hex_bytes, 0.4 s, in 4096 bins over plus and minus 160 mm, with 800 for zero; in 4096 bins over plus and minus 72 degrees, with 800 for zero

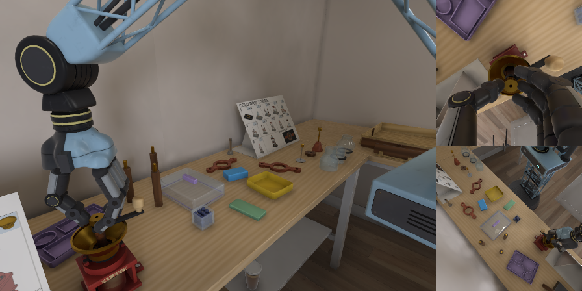R -248 279 389, 0 100 0, 98 0 17, 22, tips 0 -21 175, 30 17 176, 0 25 178, -30 18 176. Camera 467, 0 34 94, 100 1 0

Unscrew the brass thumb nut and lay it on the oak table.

7FF80A7F97FE8023B9F358008008008007F18018007F37FF800800800
